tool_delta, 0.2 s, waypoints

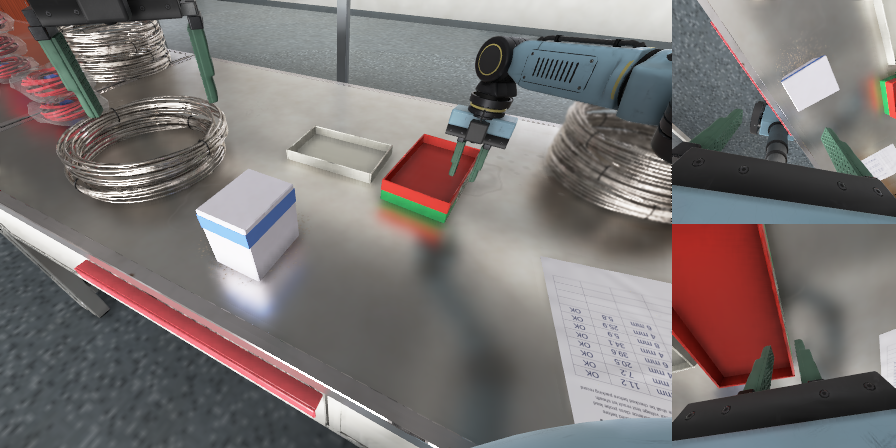R 264 374 532, -9 99 -14, 85 0 -52, 30. L -200 138 339, 0 100 0, 95 0 31, 110. Camera 456, 0 70 71, 100 0 0

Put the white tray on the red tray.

R494479483498508482500 L500500500
